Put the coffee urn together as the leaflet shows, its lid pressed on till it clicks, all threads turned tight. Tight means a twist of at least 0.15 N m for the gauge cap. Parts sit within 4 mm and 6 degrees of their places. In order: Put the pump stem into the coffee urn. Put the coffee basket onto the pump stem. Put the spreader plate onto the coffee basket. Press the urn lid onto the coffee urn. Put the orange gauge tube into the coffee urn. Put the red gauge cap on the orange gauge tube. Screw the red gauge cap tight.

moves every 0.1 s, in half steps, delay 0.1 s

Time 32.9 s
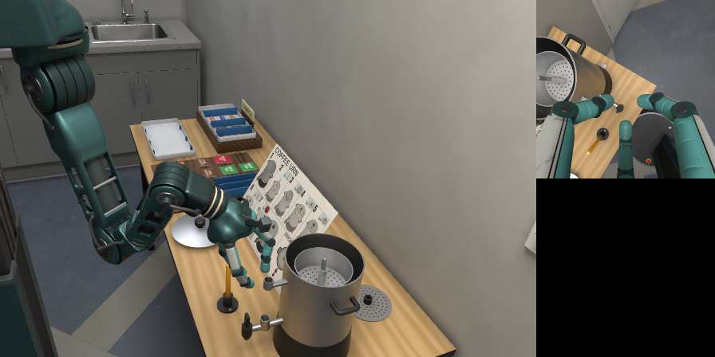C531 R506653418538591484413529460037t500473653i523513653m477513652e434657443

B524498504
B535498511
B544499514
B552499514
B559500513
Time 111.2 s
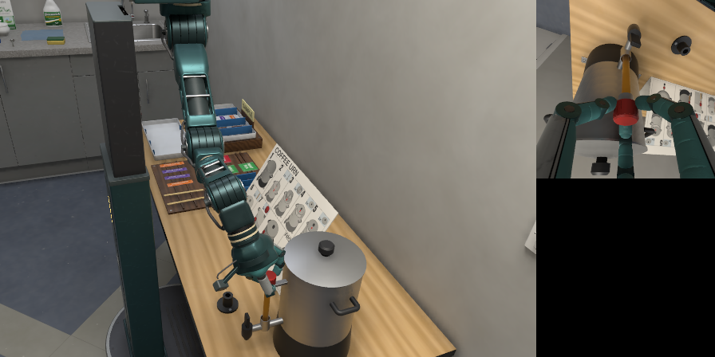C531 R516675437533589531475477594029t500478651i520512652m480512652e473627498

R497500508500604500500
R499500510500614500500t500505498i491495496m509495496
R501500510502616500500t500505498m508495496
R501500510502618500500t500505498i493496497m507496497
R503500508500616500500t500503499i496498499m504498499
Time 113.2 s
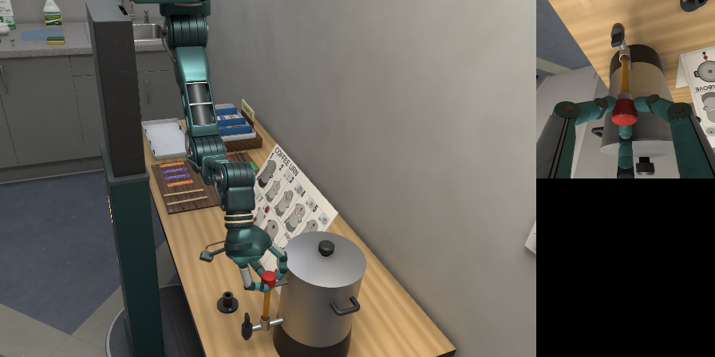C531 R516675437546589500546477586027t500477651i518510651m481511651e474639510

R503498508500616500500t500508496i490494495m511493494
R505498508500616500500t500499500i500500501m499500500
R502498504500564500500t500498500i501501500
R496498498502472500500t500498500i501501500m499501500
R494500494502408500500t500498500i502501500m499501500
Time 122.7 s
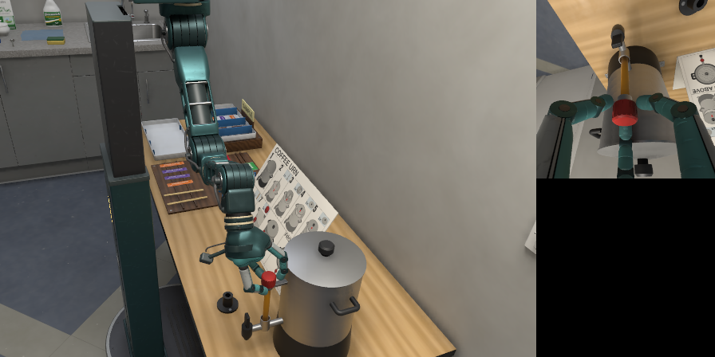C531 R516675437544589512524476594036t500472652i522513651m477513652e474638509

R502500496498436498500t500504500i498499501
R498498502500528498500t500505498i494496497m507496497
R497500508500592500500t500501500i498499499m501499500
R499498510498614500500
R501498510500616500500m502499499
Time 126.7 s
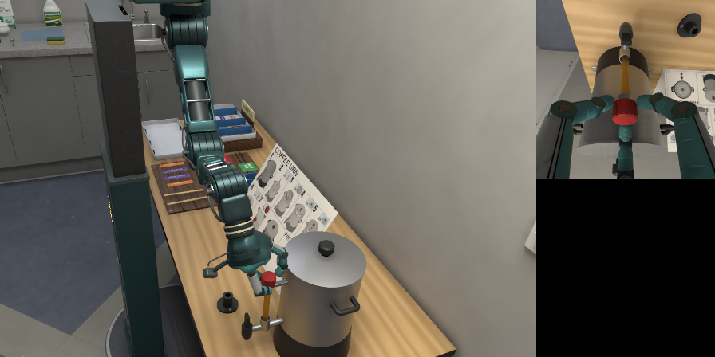C531 R516675437539589524495477597037t500474652i522513652m475514651e473634504

R498500500500520500500t500501500i498499499m503498500
R496500506500568500500t500510496i486492493m515492494
R499500510498584500500t500519491i475486485m526485486
R501498508498586500500t500520490i474485483m527485484
R500498506500586500500i477487486m524486486
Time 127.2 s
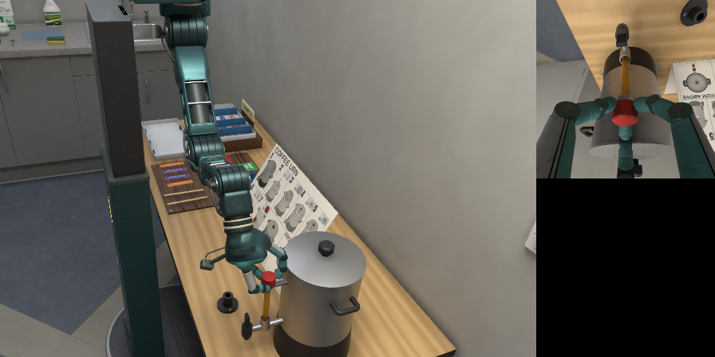C531 R515675437544589508528478593027t500478651i517510650m479512651e473637507

R502498504502586500500t500510496i488493495m512493494
R502498504502586498500t500501500i500500501m499500500
R500498502500548498500t500499500i501501501m499501500
R500498498500482500500t500498500i502501500m499501500
R500500494502434500500t500499499m499501499
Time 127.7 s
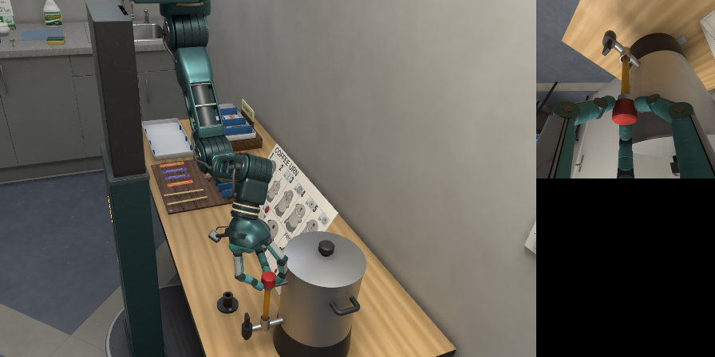C531 R516675438542589482574478563032t500475652i519511651m477513651e478642515

R497500492502416500500t500499499i501501499
R497500492500416500500
R500500494500416498500m501500500
R502500496500416498500t500501502i504502502m497502502
R504500496500416500500
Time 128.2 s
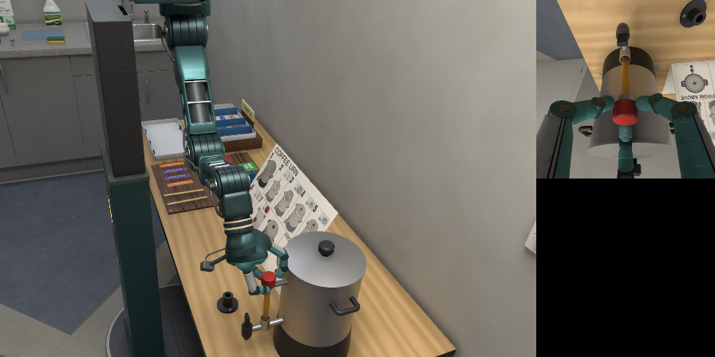C531 R516675437542589517510477597035t500474651i521512650m476514651e473636506

R504500496498434500500t500502501i504502502
R500498498498468498500t500505500
Rt500505500
R498498502500500500500t500505500
R500500502t500503498i495497498m505497498
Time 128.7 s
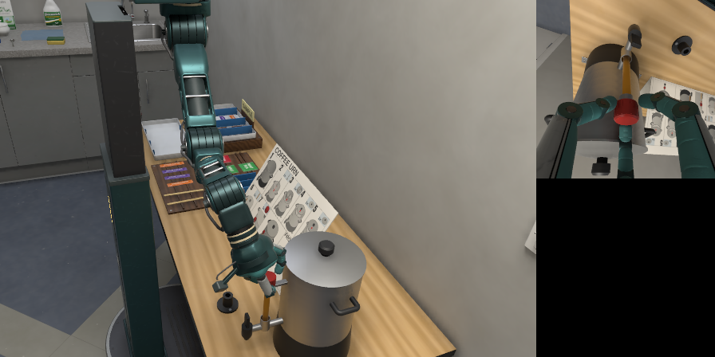C531 R516675436533589531473477594038t500478653i525514652m473515653e473627498

Rt500512494i484491493m517490493
Rt500521488i473485485m528484485
Rt500527484i470483480m531482480
R498498504500518500500t500526485m529483481
R496498506500552500500
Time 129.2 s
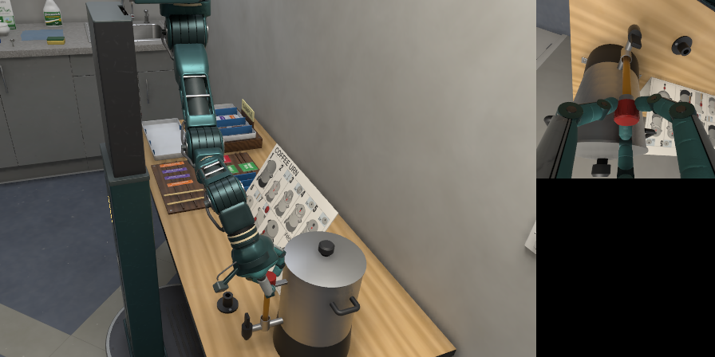C531 R516675436533589531473477594027t500480651i519511650m480512650e473627498

R496498506500578500500
R497498510502586498500t500524486i471483482m529483480
R501496512502588498500t500522487i473484482m531482478
R503498510502586500500t500523487i474485484
R505498510502588500500
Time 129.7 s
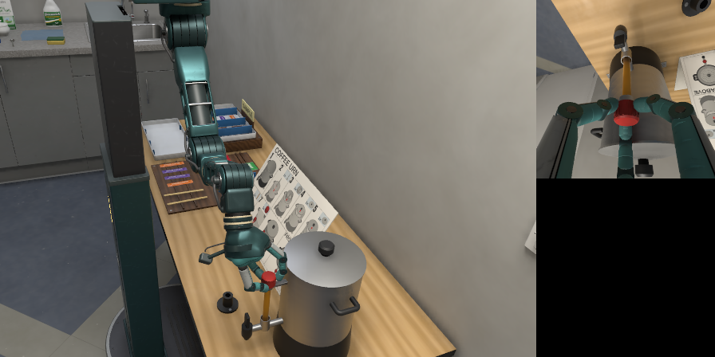C531 R515675436545589502541478589026t500481650i518510649m478513652e474639509

R509498511500588498500m533481477
R513498509500588496500
R511498507500588498500
R512498505500568498500t500520489i474486485m534480475
R512498501500536498500i475486485m535480474
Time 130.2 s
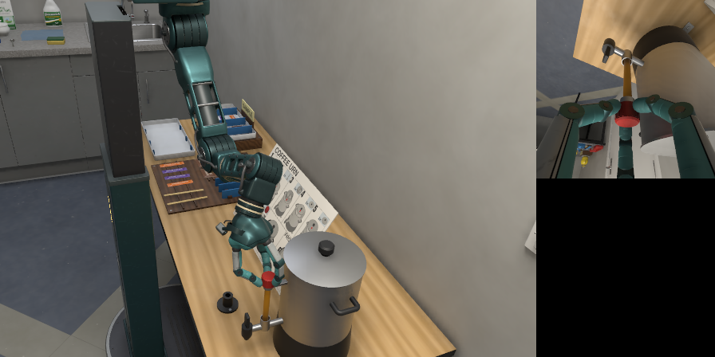C531 R515675438533590470591478536025t500484650i517510648m476514652e480641515

hold
Ri475487485m534480475
R506498500t500522487i475487485m533480475
R502500500500500500500i475487486
Ri475488486m533480475
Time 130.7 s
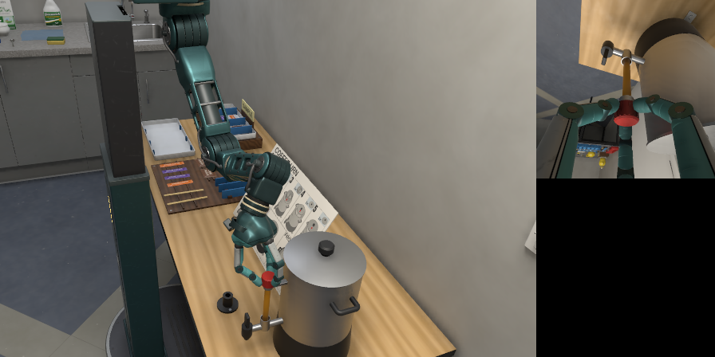C531 R515675438530590468594479528026t500482650i517510648m478513652e483640515

Rt500522488i475488486m533480475
Ri475488486m533480475
R500500500500500500500i475488486m533480475
Ri475488486m533480474
Ri475488486m533480474
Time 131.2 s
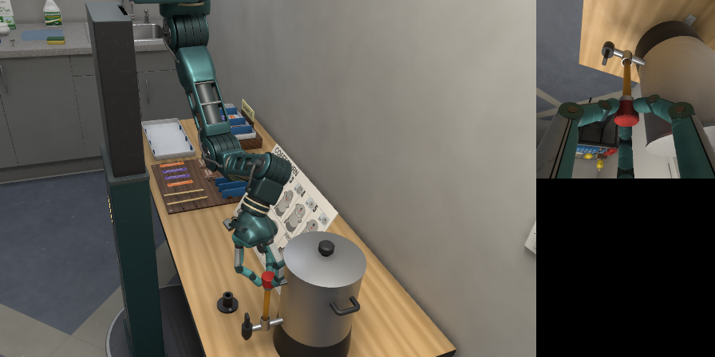C531 R515675438529591469593480529026t500482650i517510649m478513652e483640515

Rt499522488i475488486m533480474
Rt500516492i482492491m525485484
R504500500498508494500t500505498i494497498m508495497
R506498502495512492500t500499500i500500501m499500500
R506498500498512494500t500499500i501500500m499501500
R504500500500510498500t500499499i501501499m499501499
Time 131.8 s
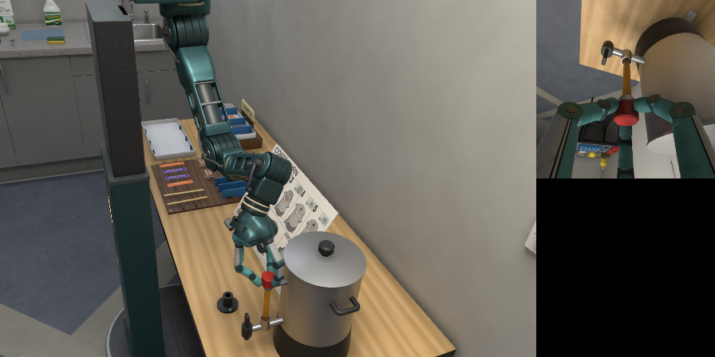C531 R515675438530590467594478526028t500480651i518510649m477513652e483640515

R504502500t500499499i501501499m498501499
Rt500499500i502501500m498501500
Rt500499499
Rm501500500
Ri499500500
Rt500501500i498499500
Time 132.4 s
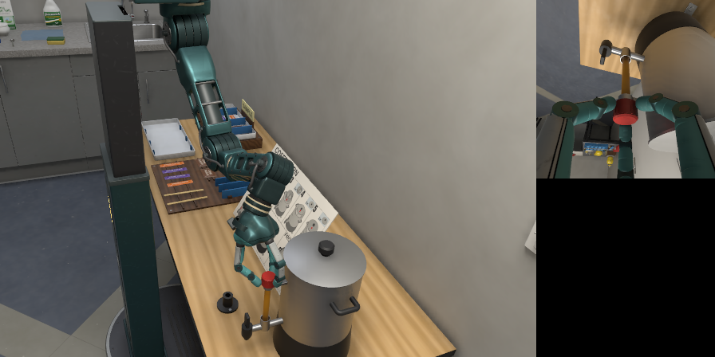C531 R516675438529589466595478522035t500476650i521512649m475515652e483640515

R500492500500488500500
R498478498500470500500
R498466498500456498500t500502500
R498460498500448498500
R496464498494456504500t500492501i507504502m495503501
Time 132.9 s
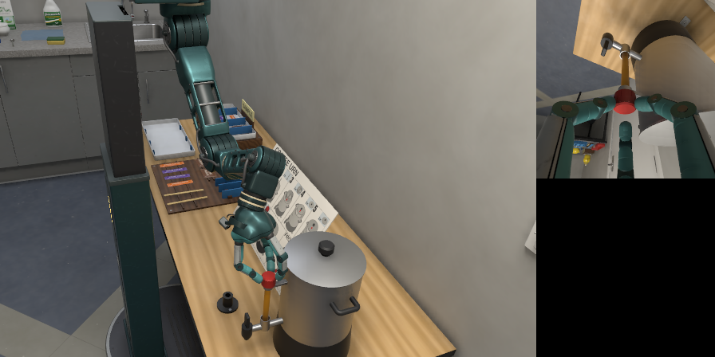C531 R516670437537589474587477544033t500476651i520511649m475514652e481640514

R494472500489472511500t500486501i511507502m492505500
R492482505481480519500t500487501i511507502
R491490509474476526500i508505502m495503500
R485490513470470532500
R477484518470468534500t500498501
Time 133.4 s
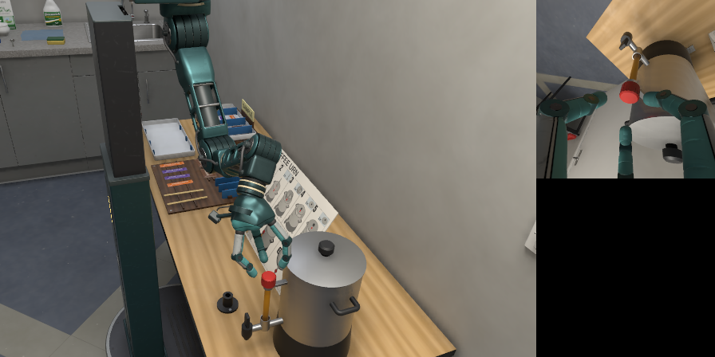C531 R513664438530591470573499569057t500463652i532518652m468519652e480643517

R471480522474464534500
R466478526480458531500
R462476529486456527500
R458476529490458525500
R464478524493466520500
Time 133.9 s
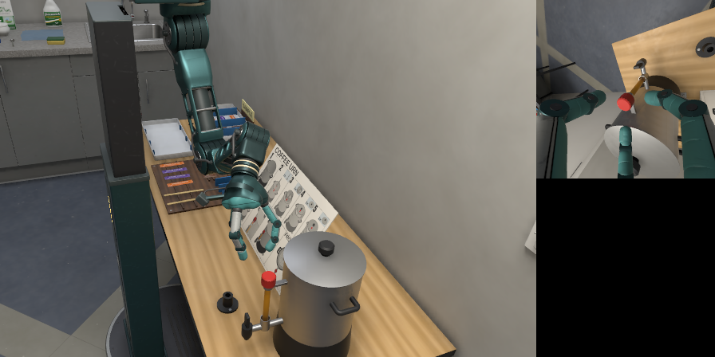C531 R506659444518590460542530585060t500461653i533519653m467519652e475651528

R471482520495476512500
R481490513498488506500
hold
hold
R500500500
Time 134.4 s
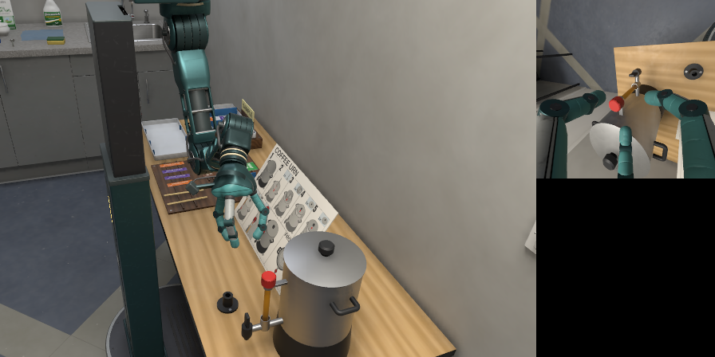C531 R499655448516590459522537590060t500461653i533519653m467519652e471653531

R500500500500500500500
hold
hold
hold
hold
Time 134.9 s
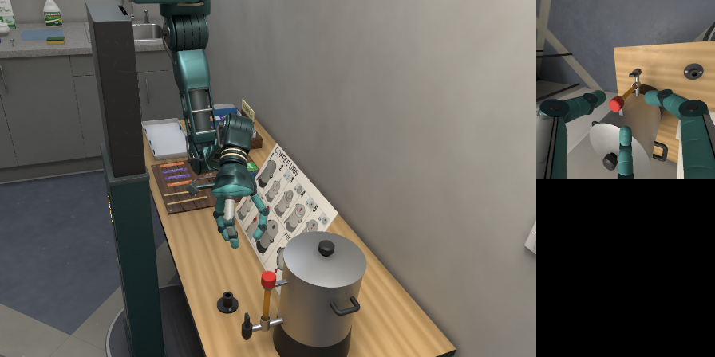C531 R499655448516590459522537590060t500461653i533519653m467519652e471653531

hold
hold
hold
hold
hold
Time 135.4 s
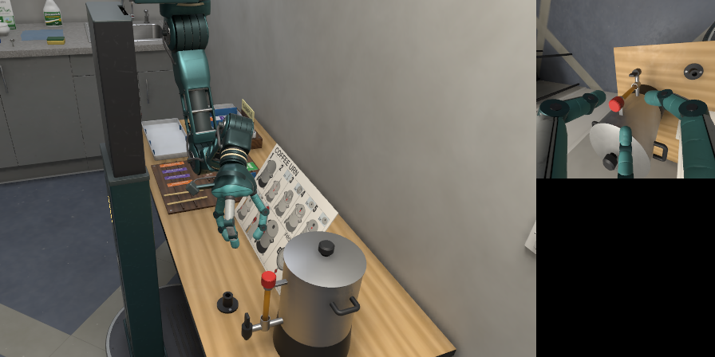C531 R499655448516590459522537590060t500461653i533519653m467519652e471653531

done
